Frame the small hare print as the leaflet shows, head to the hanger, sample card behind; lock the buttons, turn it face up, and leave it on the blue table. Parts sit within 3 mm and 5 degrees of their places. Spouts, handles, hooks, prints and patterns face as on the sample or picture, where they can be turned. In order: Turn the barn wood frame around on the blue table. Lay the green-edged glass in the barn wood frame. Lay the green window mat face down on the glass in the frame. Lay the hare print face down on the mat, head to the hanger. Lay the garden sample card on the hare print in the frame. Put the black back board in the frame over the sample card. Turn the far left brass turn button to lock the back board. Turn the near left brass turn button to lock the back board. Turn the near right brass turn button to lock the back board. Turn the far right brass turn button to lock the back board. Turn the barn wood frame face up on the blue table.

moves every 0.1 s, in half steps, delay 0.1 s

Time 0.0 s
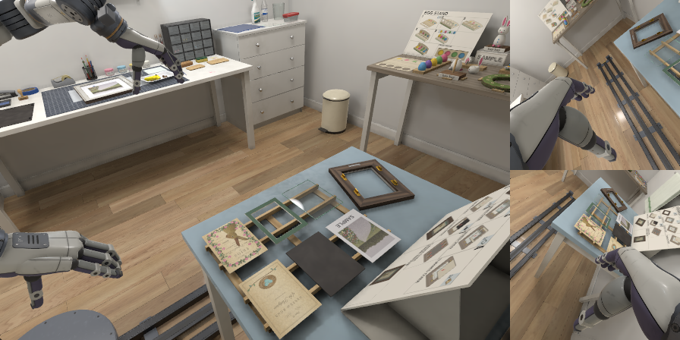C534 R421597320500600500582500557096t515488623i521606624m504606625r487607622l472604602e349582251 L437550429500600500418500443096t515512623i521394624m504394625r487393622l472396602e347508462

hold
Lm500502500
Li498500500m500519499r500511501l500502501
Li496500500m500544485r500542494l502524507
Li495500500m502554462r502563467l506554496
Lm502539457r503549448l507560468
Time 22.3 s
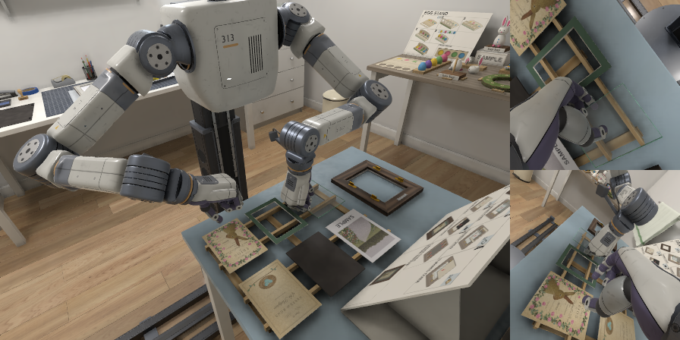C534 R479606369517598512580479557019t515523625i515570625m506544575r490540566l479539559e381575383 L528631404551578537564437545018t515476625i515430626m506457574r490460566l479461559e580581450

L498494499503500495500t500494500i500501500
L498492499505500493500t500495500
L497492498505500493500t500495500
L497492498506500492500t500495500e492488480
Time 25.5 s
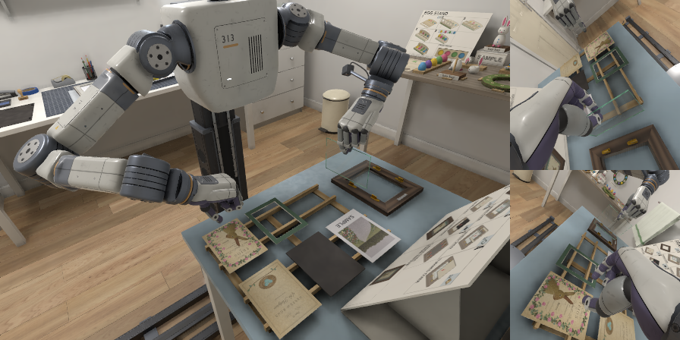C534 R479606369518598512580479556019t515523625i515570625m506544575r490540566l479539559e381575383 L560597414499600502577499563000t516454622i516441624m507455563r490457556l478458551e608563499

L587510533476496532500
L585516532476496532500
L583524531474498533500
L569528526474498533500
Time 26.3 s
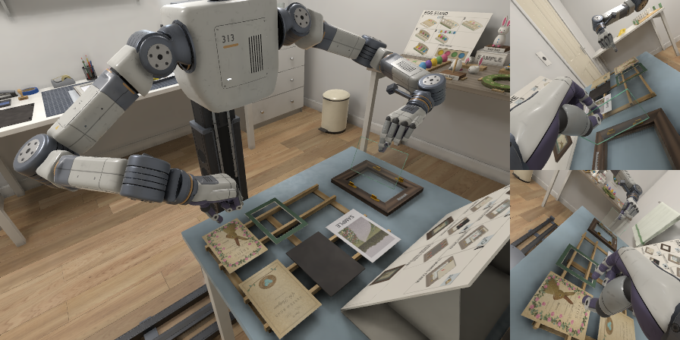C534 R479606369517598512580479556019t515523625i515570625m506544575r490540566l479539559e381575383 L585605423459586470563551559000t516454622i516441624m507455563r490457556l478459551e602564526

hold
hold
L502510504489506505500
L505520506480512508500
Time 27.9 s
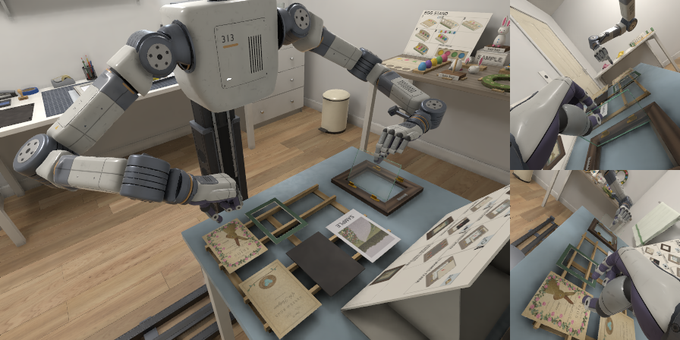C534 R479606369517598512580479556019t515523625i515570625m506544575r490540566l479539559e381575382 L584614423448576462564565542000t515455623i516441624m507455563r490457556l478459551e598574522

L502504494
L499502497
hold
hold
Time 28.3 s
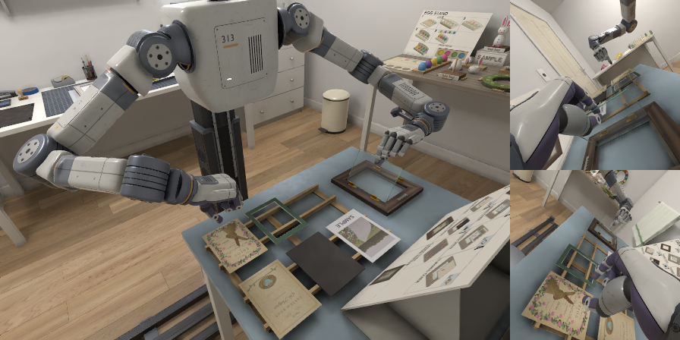C534 R479606369517598512580479557019t515523625i515570625m506544575r490540566l479539559e381575382 L584615422446576465563565543000t515454623i516441624m507455563r490457556l478459551e598575519

hold
L505500503t500497499i500503499
L510500507t499500500i500501500
L513506509t500502500i500498500
L515512510t500504500i500496500
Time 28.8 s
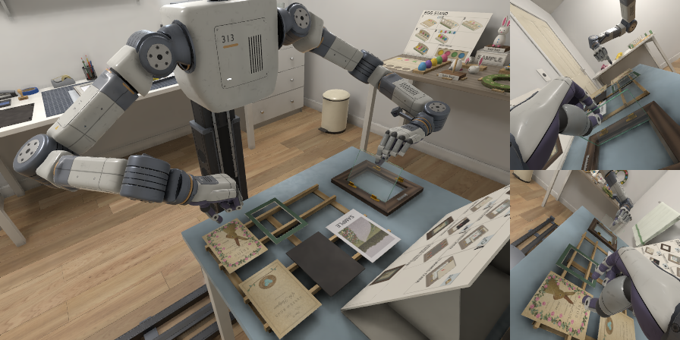C534 R479606368517598512580479556019t515523625i515570625m506544575r490540566l479539559e381575382 L585615423446576465563565543000t515455623i516441624m507455563r490457556l478459551e598575519

L513518509t500517500i500488500m500500502r500501502l500501501
L513522509t500519501i499489501m500503504r500500504l501503503
L512528508i499495501m500500506r500501503l500502505
L510530507t500507501m500500506r500503504l500501503
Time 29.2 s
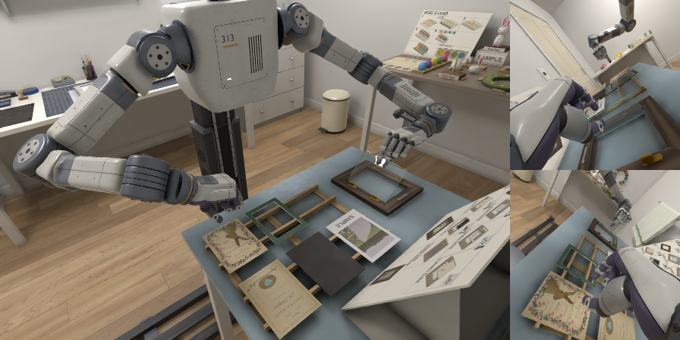C534 R479606369517598512580479556019t515523625i515570625m506544575r490540566l479539559e381575382 L588619425446576465563565543011t515469623i516431625m507456565r490458558l478460552e598576519

L504530505t500504500i500501500m500500506r500502504l500500502
L502528501t500503500m500500502r500502504l501500502
L500526500m500500502r500500502e500504493
L498520499m500500502r500500502l500500502e500502493
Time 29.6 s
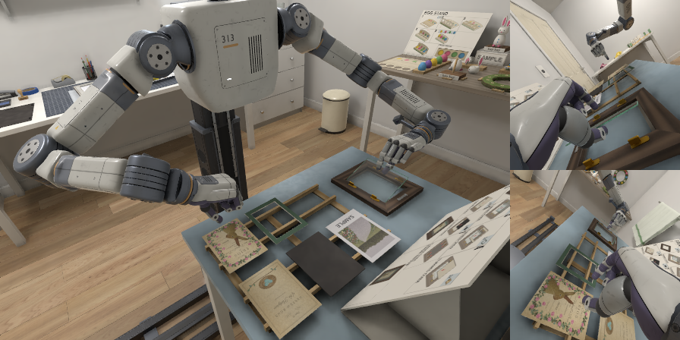C534 R479606369517598512580479556019t515523625i515570625m506544575r490540566l479539559e381575382 L589625426446576465563565543020t515478624i515430625m507457571r490460563l478461556e597579517

L508512506t500499500r500500502l500500502
L516504511m500500502r500500502
L523500516t500498501l500500501
L523500516
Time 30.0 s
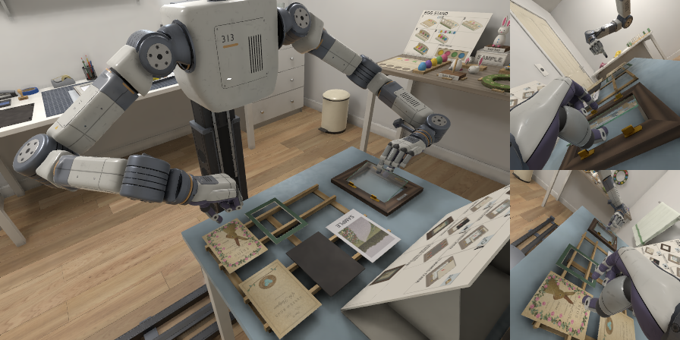C534 R479606368517598512580479557019t515523625i515570625m506544575r490540566l479539559e381575383 L591627427446576465563565543020t515478624i515430625m507457573r490460566l478461559e597579516

L521500515
R503500502499500502500 L518498513t500498500
R525502517492500512500 L516488511t500499499
R550504537484500523500 L518478513501500498500
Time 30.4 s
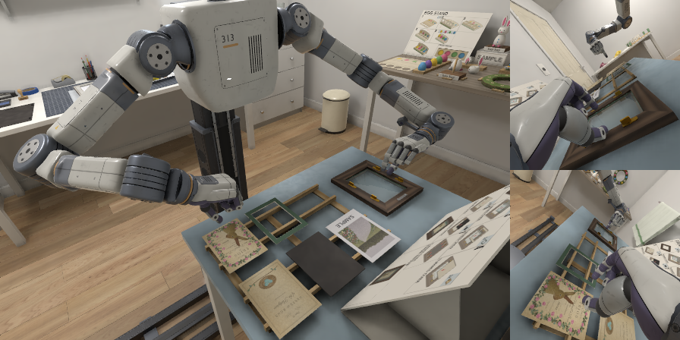C534 R479607369517598512580479556019t515523625i515570625m506544575r490540566l479539559e381575382 L595627430446576465563565543019t515477625i515430625m507457574r490460566l478461559e597578516

R576506555481500528500 L525466513505500493500
R594510568480500530500 L535458512508500488500
R600516574480500530500 L552454509510498485500
R598524573478500528500e660562477 L570460512510498485500
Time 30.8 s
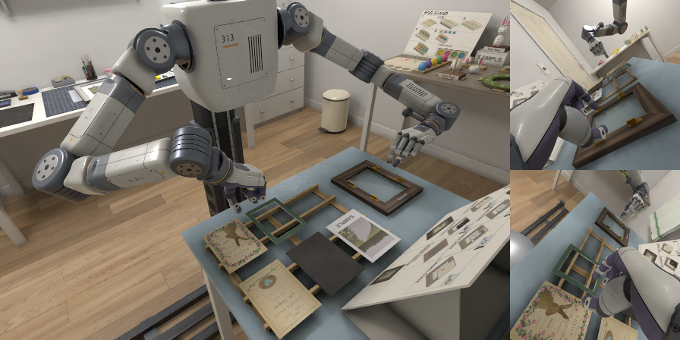C534 R492608378499600500582501558019t515523625i515570625m506544575r490540566l479539559e398582374 L600621432449579467566561544018t515476624i515430625m507457574r490460566l478461559e599574519

R595538570479500527500 L582470511509500484500
R588550563479500527500 L584482509510500485500
R565560547478500528500 L576490506511500484500e517478465
R540560530479500527500 L564494506511498484500
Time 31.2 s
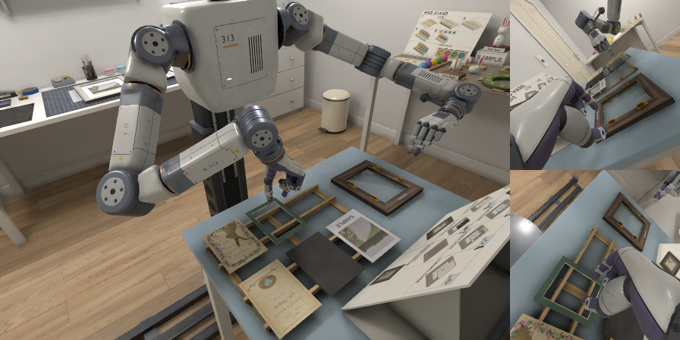C534 R511615391479597485579526556019t515523625i515570625m506544575r490540566l479539559e429592371 L616615434458586472571550549018t515476624i515430625m507457574r490460566l478461559e603569514

R515540513487500515500 L537496503
hold
hold
hold
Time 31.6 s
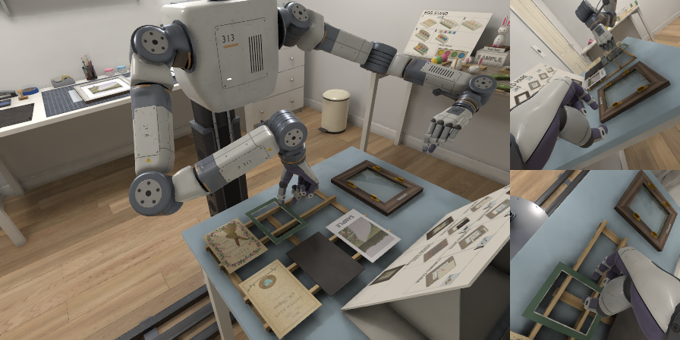C534 R516623395466591476574541553019t515523625i515570625m506544575r490540566l479539559e441595372 L625614435465590476574543552018t515476624i515430625m507457574r490460566l478461559e605566510

hold
R501514498
R501526498
R498530499
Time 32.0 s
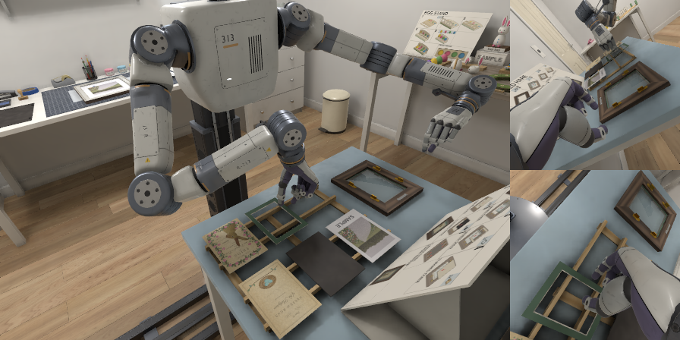C534 R516624395467591476575541553019t515523625i515570625m506544575r490540566l479539559e440595373 L625614435465591476574542552018t515476624i515430625m507457574r490460566l478461559e605566510

R498524499
R493516495
R490510493
R488510492498500503500
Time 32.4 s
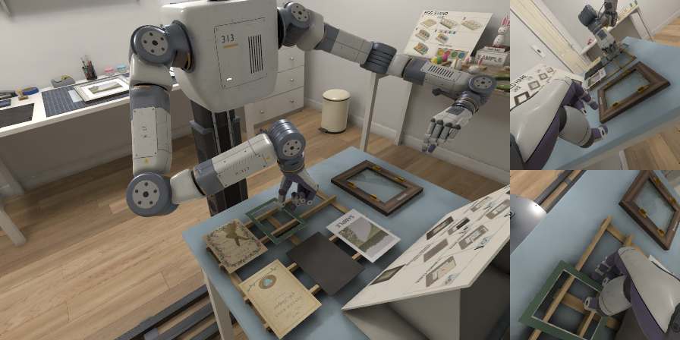C534 R515629394467591476574541553019t515523625i515570625m506544575r490540566l479539559e438596374 L625614435465591476574542552018t515476624i515430625m507457574r490460566l478461559e605566510

R490514493495500507500
R492512494493500510500
R495506497493500510500
R498502496495500507500
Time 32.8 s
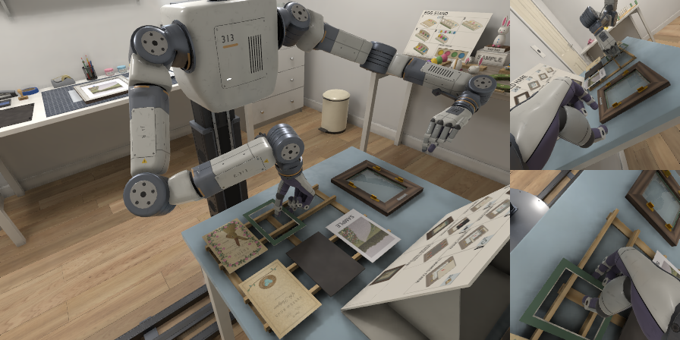C534 R513632393463589474573545552019t515523625i515570625m506544575r490540566l479539559e438596373 L625614435465591476574542552018t515476624i515430625m507457574r490460566l478461559e605566510

hold
hold
hold
R500500500498500503500t500506500i500496500
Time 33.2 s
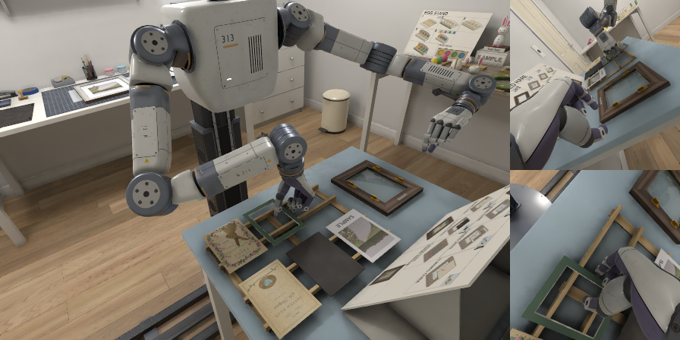C534 R512632392461588472571548551019t515523625i515570625m506544575r490540566l479539559e439595373 L625614435465591476574542552018t515476624i515430625m507457574r490460566l478461559e605566510

R500500500495500507500
R502496501492500512500t500506500i500496500
R502492504490500515500t500505500i500495500
R504492505487500518500t500505500e545488492
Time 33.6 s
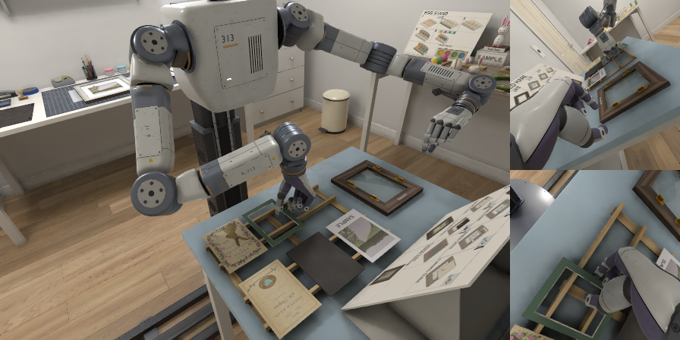C534 R512631392456584469568554549011t515529625i515566625m506544575r490540566l479539559e441595373 L625614435465591476574542552018t515476624i515430625m507457574r490460566l478461559e605566510

R507492505485500519500t500505500i500495500e550476484
R508492503485500519500t500505500i500495500e552468478
R505492503489500516500t500505500i500495500e545468480
R502494504491500513500t500505500i501495500e535474485
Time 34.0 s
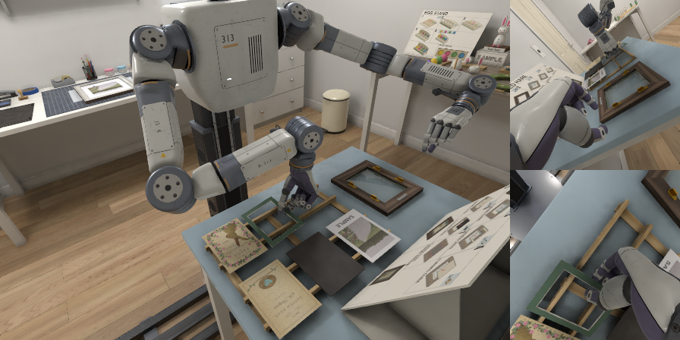C534 R513629393445574461561567543002t515535625i516560626m506544575r490540566l479539559e451591370 L625614435465591476574542552018t515476624i515430625m507457574r490460566l478461559e605566510

R503496502494500508500t500505500i501495500
R502498501497500505500t500505500i501495500e513488495
Rt500502499i500497499
Rt500507498i500494498m500500499
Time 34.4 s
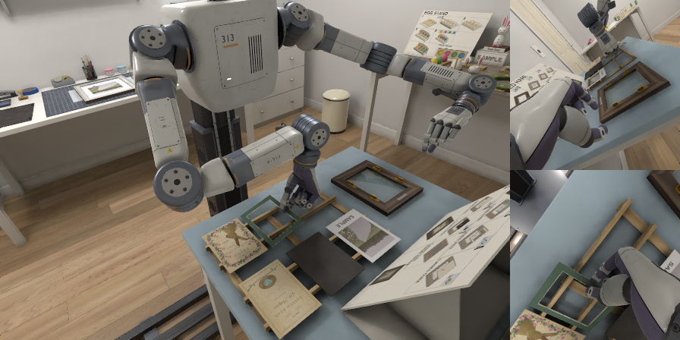C534 R513628393441569458556572540000t515539625i516556626m506544575r490540566l479539559e456587368 L625614435465591476574542552018t515476624i515430625m507457574r490460566l478461559e605566510

Rt501511496i502491496m500500497r500500497l501500498
Rt501513495i502489496
Rm500500497r500500497l501500497
Rm500500497r500500497
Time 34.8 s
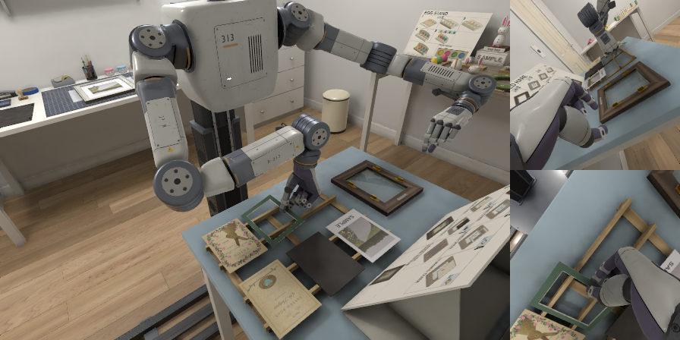C534 R513628393441569458556572540000t515541624i517555625m506544572r490540563l479539557e456587368 L625614435465591476574542552018t515476624i515430625m507457574r490460566l478461559e605566510

R500496500m500500497r500500497l501500498
R500488500m500500497r500500497l500500498e502488490
R500474500501500498500e505476479
R501462498503500495500m500500497r500501497l500500498e505464472
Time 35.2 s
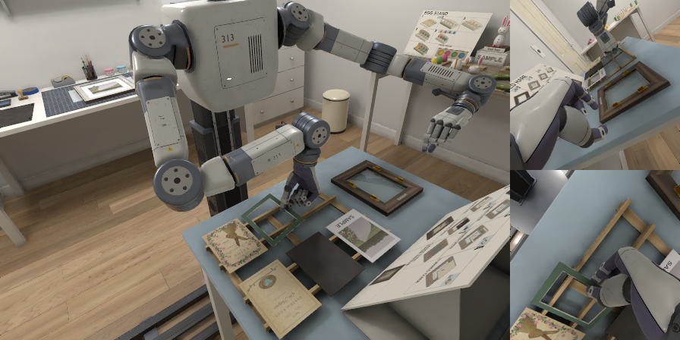C534 R513626393441569458557572540000t515541624i517554625m506544568r491540560l479539554e457586367 L625614435465591476574542552018t515476624i515430625m507457574r490460566l478461559e605566510

R506446502509502487500e499450463
R515426503516504477500m500500497l500501498e490430452
R528414509522504469500m500500497r499501499e488420450
R541418514524504468500e492440465
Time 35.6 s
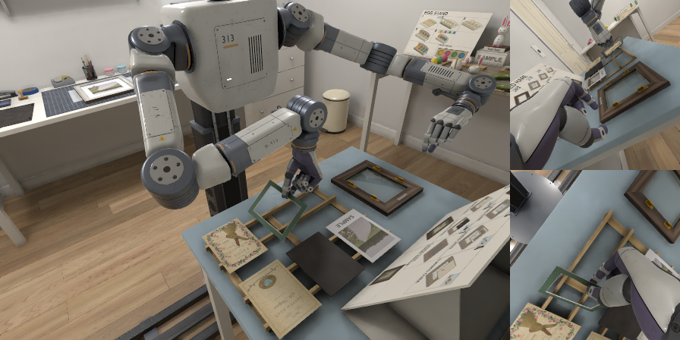C534 R516614394449579464565562544000t515541624i517553625m506544565r491541557l479540552e456576360 L625614435465591476574542552018t515476624i515430625m507457574r490460566l478461559e605566510

R554432520526506467500
R567444527526506467500t502511496i501492497m500501499r500501499l500501499
R573458528524504465500
R579468530523504467500
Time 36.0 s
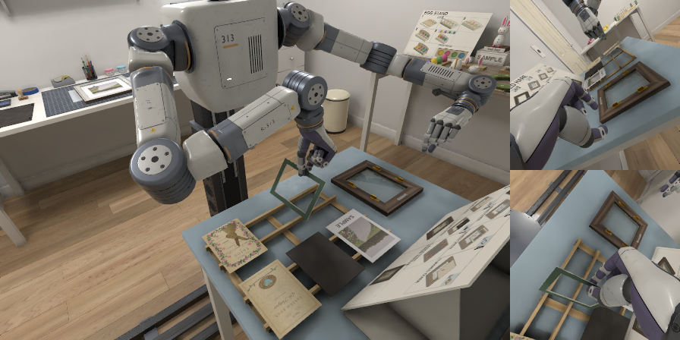C534 R528602399469593480578537550000t515541624i517553625m507545563r490542557l478541551e456568356 L625614435465591476574542552018t515476624i515430625m507457574r490460566l478461559e605566510

R580480529524504465500
R582488530524504465500
R582494530524506465500
R582498533524506465500
